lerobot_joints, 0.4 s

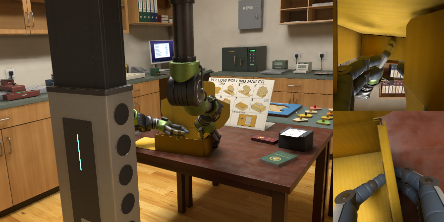R joints -11 -7 83 39 -52 72, 498 -112 28, 46 -9 -88, -1 -100 9, 5, tips 0 -11 143, 12 10 145, -12 11 146. L joints 4 6 47 108 -54 131, 482 28 69, 4 -97 -22, 100 4 0, 25, tips 0 22 145, 12 -20 147, -12 -20 147. Torso joints 764. Base. Camera -773 -715 501, 81 54 -21, 55 -84 -4
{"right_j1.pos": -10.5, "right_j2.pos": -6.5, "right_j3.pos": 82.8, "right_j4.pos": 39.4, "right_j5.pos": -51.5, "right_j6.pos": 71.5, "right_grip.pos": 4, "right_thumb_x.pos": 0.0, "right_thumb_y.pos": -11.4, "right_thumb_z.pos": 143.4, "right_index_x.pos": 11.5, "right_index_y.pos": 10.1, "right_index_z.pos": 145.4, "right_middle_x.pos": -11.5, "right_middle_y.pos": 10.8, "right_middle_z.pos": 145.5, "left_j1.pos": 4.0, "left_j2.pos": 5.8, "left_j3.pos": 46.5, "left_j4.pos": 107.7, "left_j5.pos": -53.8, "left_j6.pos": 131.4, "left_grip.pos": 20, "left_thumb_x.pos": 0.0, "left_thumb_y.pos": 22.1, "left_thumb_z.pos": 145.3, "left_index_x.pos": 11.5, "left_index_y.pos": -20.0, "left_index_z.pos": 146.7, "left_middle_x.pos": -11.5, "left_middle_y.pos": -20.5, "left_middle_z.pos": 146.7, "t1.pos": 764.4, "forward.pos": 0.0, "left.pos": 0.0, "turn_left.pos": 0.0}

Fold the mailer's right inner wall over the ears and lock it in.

{"right_j1.pos": -7.0, "right_j2.pos": -6.7, "right_j3.pos": 82.5, "right_j4.pos": 45.6, "right_j5.pos": -54.7, "right_j6.pos": 64.5, "right_grip.pos": 7, "right_thumb_x.pos": 0.0, "right_thumb_y.pos": -14.9, "right_thumb_z.pos": 144.4, "right_index_x.pos": 11.5, "right_index_y.pos": 11.0, "right_index_z.pos": 145.2, "right_middle_x.pos": -11.5, "right_middle_y.pos": 11.8, "right_middle_z.pos": 145.5, "left_j1.pos": 4.4, "left_j2.pos": 6.9, "left_j3.pos": 42.2, "left_j4.pos": 110.6, "left_j5.pos": -56.2, "left_j6.pos": 128.6, "left_grip.pos": 20, "left_thumb_x.pos": 0.0, "left_thumb_y.pos": 21.1, "left_thumb_z.pos": 146.1, "left_index_x.pos": 11.5, "left_index_y.pos": -21.3, "left_index_z.pos": 146.9, "left_middle_x.pos": -11.5, "left_middle_y.pos": -20.8, "left_middle_z.pos": 146.8, "t1.pos": 763.6, "forward.pos": 0.0, "left.pos": 0.1, "turn_left.pos": 0.0}
